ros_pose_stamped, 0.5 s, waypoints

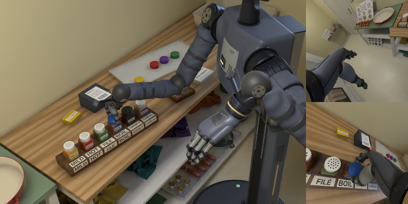R 548 -219 111, 0 0 -100, 18 -98 0, 45, tips 12 15 124, 24 75 125, 6 74 125, -11 43 56, -22 42 51. L 372 441 463, 0 0 -100, -100 0 0, 96, tips 15 12 123, 21 -106 124, 4 -106 125, -13 -107 122, -28 -104 102. Base. Camera 692 1162 1238, -18 -77 -61, -96 28 -6
right_pose: {position: {x: 0.5480, y: -0.2189, z: 0.1107}, orientation: {x: -0.996, y: -0.092, z: -0.002, w: 0.001}}
right_gripper: {position: 0.0447}
right_thumb: {thumb_x: 0.0115, thumb_y: 0.0150, thumb_z: 0.1241}
right_index: {index_x: 0.0240, index_y: 0.0750, index_z: 0.1252}
right_middle: {middle_x: 0.0060, middle_y: 0.0742, middle_z: 0.1250}
right_ring: {ring_x: -0.0106, ring_y: 0.0427, ring_z: 0.0556}
right_little: {little_x: -0.0221, little_y: 0.0421, little_z: 0.0507}
left_pose: {position: {x: 0.3722, y: 0.4406, z: 0.4634}, orientation: {x: -0.707, y: 0.708, z: -0.001, w: 0.000}}
left_gripper: {position: 0.0960}
left_thumb: {thumb_x: 0.0150, thumb_y: 0.0120, thumb_z: 0.1231}
left_index: {index_x: 0.0211, index_y: -0.1057, index_z: 0.1242}
left_middle: {middle_x: 0.0040, middle_y: -0.1062, middle_z: 0.1253}
left_ring: {ring_x: -0.0125, ring_y: -0.1069, ring_z: 0.1215}
left_little: {little_x: -0.0281, little_y: -0.1044, little_z: 0.1022}
base: {forward: 0.0000, left: 0.0000, turn_left: 0.000}

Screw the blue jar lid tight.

right_pose: {position: {x: 0.5504, y: -0.2195, z: 0.1178}, orientation: {x: -0.996, y: -0.087, z: -0.002, w: 0.001}}
right_gripper: {position: 0.0669}
right_thumb: {thumb_x: 0.0154, thumb_y: 0.0019, thumb_z: 0.1241}
right_index: {index_x: 0.0240, index_y: 0.0877, index_z: 0.1252}
right_middle: {middle_x: 0.0060, middle_y: 0.0879, middle_z: 0.1251}
right_ring: {ring_x: -0.0106, ring_y: 0.0417, ring_z: 0.0596}
right_little: {little_x: -0.0221, little_y: 0.0401, little_z: 0.0547}
left_pose: {position: {x: 0.3734, y: 0.4401, z: 0.4631}, orientation: {x: -0.707, y: 0.708, z: -0.001, w: 0.000}}
